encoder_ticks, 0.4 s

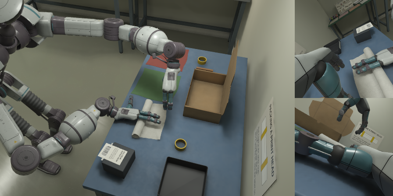R joints 88 34 -82 106 -10 -69 90, 825 -10 801, 55 7 -83, 83 -3 55, 119, tips 154 1 39, 38 177 120, 6 189 125. L joints 114 22 -70 54 102 -75 -49, 939 57 986, 0 -1 -100, -22 98 -1, 91, tips 21 -3 153, 30 -114 155, 6 -114 155. Torso joints 385. Base. Camera 1096 -807 1939, -20 65 -74, 96 29 0
3045,2432,1115,3254,1938,1262,3075,119,154,1,39,38,177,120,6,189,125,3344,2300,1248,2661,3214,1200,1487,91,21,-3,153,30,-114,155,6,-114,155,385,0,0,2048

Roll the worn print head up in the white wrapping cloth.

3052,2435,1120,3264,1947,1255,3067,119,154,1,38,37,177,120,6,189,126,3352,2344,1216,2753,3137,1296,1725,79,21,-12,153,30,-107,155,6,-108,154,384,0,0,2048
